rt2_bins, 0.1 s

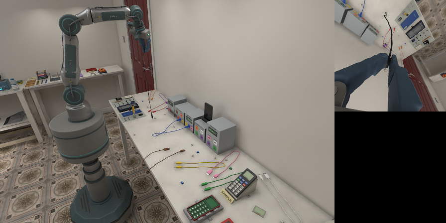R 541 -28 535, 25 26 -93, -45 88 13, 8. Base. Camera 17 -1307 776, 41 78 -47, 87 -49 -5

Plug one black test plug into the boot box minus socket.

0 128 128 128 128 128 128 239 128 128 128
